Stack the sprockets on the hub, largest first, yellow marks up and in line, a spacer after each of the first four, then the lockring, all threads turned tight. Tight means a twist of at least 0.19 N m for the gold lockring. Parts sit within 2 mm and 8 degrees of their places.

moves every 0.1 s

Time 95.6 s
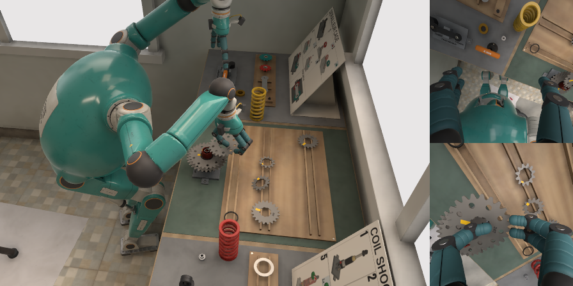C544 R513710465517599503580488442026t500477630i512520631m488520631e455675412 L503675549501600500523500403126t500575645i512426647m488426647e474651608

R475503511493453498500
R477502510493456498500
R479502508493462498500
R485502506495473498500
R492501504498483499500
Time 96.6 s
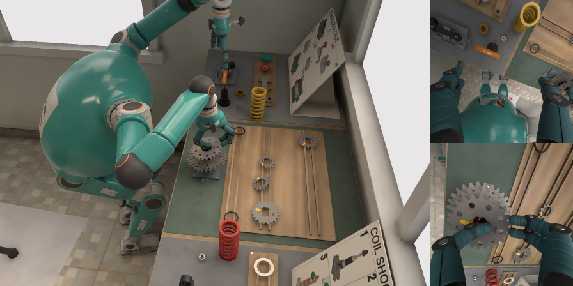C544 R500712471519598504596480522026t500477630i512520631m488520631e448675410 L503675549501600500523500403126t500575645i512426647m488426647e474651608

hold
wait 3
R500502500501500500500
R499505500
R499505500501500499500
R500504500
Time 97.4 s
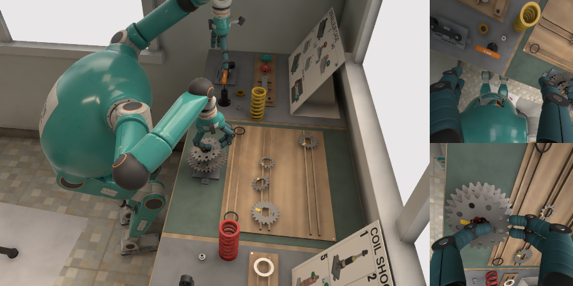C544 R500713471520598505595479522026t500477630i512520631m488520631e446676410 L503675549501600500523500403126t500575645i512426647m488426647e474651608

hold
R501501499
R501501499
hold
R501500501
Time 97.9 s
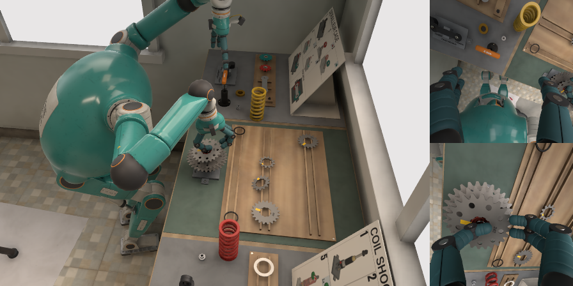C544 R501714471520598505595479521026t500477630i512520631m488520631e446676410 L503675549501600500523500403126t500575645i512426647m488426647e474651608

R502500501
R502500500500502501500
R502500500500503501500
R502501501500499502500
R501501501499494502500
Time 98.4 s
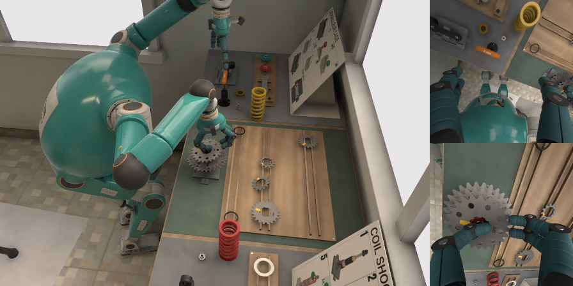C544 R501714471518598505596481520026t500476630i512519631m488519631e447675410 L503675549501600500523500403126t500575645i512426647m488426647e474651608

R501501501499497502500
R501500500499501502500
R501500500500502501500
hold
hold
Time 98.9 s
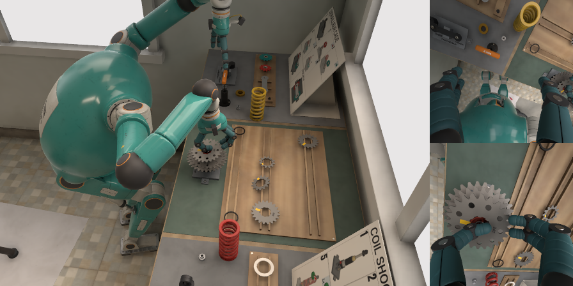C544 R501715471516599504596484522026t500476630i512519631m488519631e449675410 L503675549501600500523500403126t500575645i512426647m488426647e474651608

Rt500502499i500499500m500499500
Rt500499500i500499500m500499500
Rt500498500i500502500m500502500
Rt500497500i500504500m500504500
Rt500496500i500505500m500505500
Rt500492500i500509500m500509500
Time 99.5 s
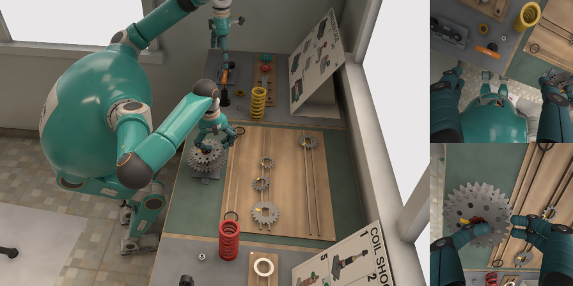C544 R501714471516599504596483522033t500473630i512523631m488523631e449675411 L503675549501600500523500403126t500575645i512426647m488426647e474651608

Rt500491500i500508500m500508500
hold
Rt500495501
Rt500497501
Rt500499501
hold
Rt500500501
Rt500501501
R500501500
hold
R499499499500500500500t500501501
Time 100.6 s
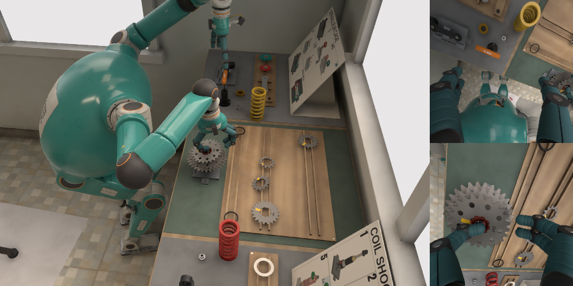C544 R501714471516599504596484522046t500466630i512530631m488530631e449675411 L503675549501600500523500403126t500575645i512426647m488426647e474651608

R498495499500500501500t500501500
R493494498499500504500t500502500
R486497497498500508500
R482501496497500509500
R483504496497500509500
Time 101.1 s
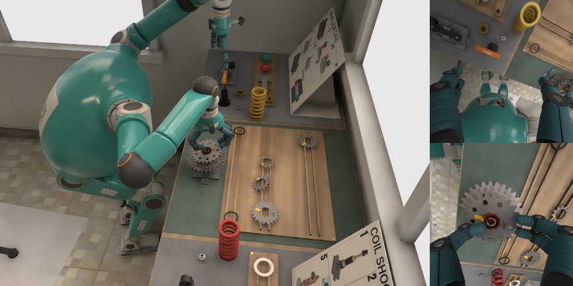C544 R495713470506600502597494522044t500468630i512530631m488530631e450675411 L503675549501600500523500403126t500575645i512426647m488426647e474651608

R488506497498500507500e502503499
R494508499
hold
R500498500
R500494500
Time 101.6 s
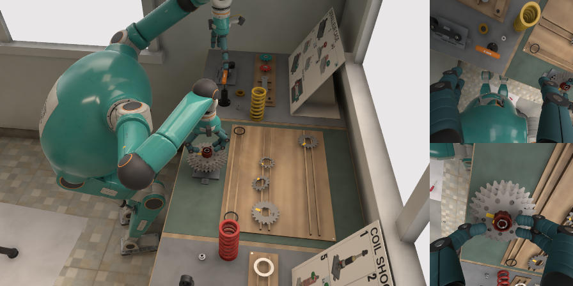C544 R492715469500600500598500522044t500468630i512530631m488530631e450676411 L503675549501600500523500403126t500575645i512426647m488426647e474651608

R501494500
hold
R500498500
hold
hold
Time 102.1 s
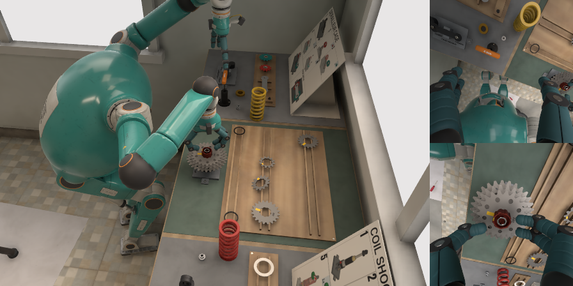C544 R492713469500600500598500522044t500468630i512530631m488530631e451676411 L503675549501600500523500403126t500575645i512426647m488426647e474651608

hold
R504500505500506500500i500501500m500501500
R508501512500514500500
R515503523499527500500
R521505532499538500500
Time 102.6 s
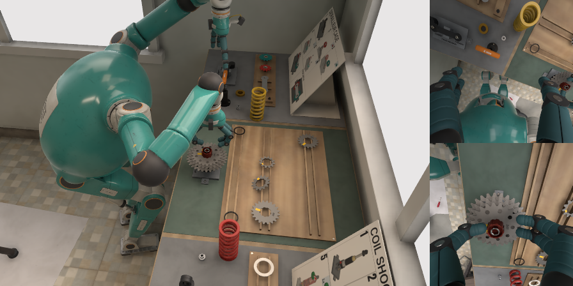C544 R495714474500600500600500500045t500468630i512530631m488530631e459675413 L503675549501600500523500403126t500575645i512426647m488426647e474651608

R525508537499545499500
R527512540499550499500
R526515541500551499500e548507529
R526518540500551498500e542506531
R526519540499551498500e538505532
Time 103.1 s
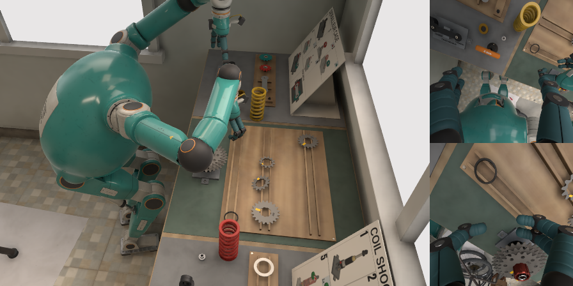C544 R511722497499600498555499417045t500468630i512530631m488531631e486679428 L503675549501600500523500403126t500575645i512426647m488426647e474651608

R526519539499551498500
R524517535500546498500
R520515530500539498500
R513512520500526499500
R506510511500514499500
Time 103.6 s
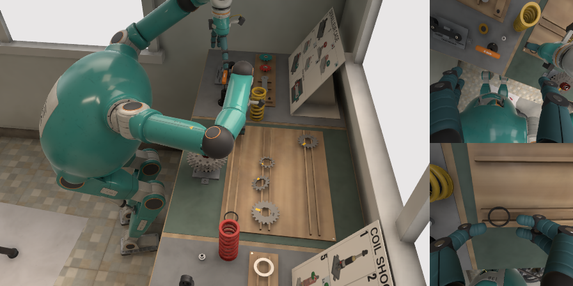C544 R521730513499600498490498401045t500468630i512530631m488531631e500682444 L503675549501600500523500403126t500575645i512426647m488426647e473651608

R502507504500506499500
R501505501
R500503500
hold
hold
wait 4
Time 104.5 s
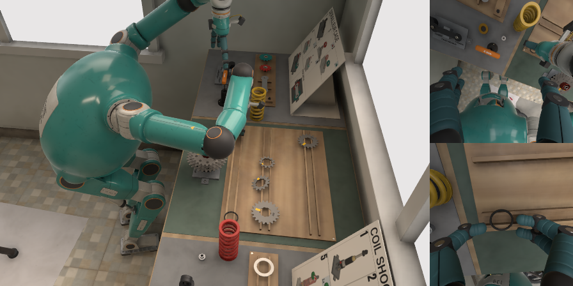C544 R522732513500600498487498401045t500468630i512530631m488531631e501683444 L503675549501600500523500403126t500575645i512426647m488426647e474651608

R501504499501500500500
R501507499
R501508499
R501506500
R500504500
